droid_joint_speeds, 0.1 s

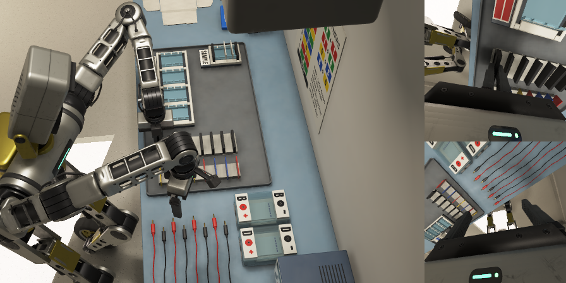R joints 137 1 -126 49 -35 100 -142, 490 -45 332, 0 0 -100, 0 -100 0, 110. L joints -37 111 36 140 -81 76 -6, 285 260 71, 0 0 -100, 92 39 0, 7. Torso joints 330. Base. Camera 748 -671 1559, -16 54 -83, 96 29 0

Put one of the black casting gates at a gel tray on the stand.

[0.00, 0.00, 0.00, -0.01, 0.00, 0.00, 0.00, 0.00, 0.87, -1.41, -0.18, -0.02, -0.15, 1.40, -0.71, 0.96, 0.000, 0.000, 0.000, 0.00]
